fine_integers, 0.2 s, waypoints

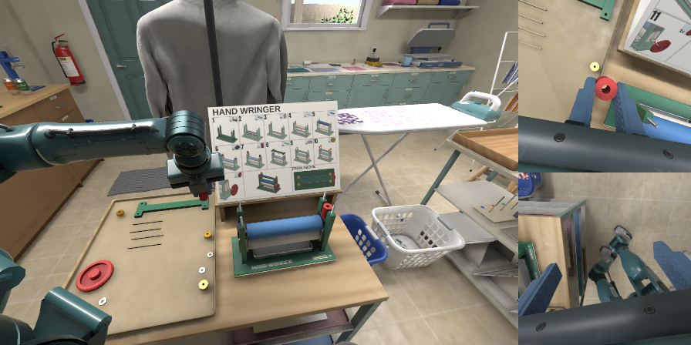R 337 -300 356, 0 0 -100, -69 -72 0, 110. L 423 308 233, 30 23 -92, 61 -79 0, 23. Base. Head 21 36. Camera 111 32 579, 75 29 -59, 36 -93 0
33663,-29969,35570,29132,-11723,1,11000,42312,30814,23281,-28060,-9525,-5558,2266,0,0,0,3728,6367

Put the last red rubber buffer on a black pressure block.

33641,-29999,35534,29139,-11727,-7,11000,42185,25106,25385,-28515,-8575,-5514,0,-2,-32,3,3728,6367
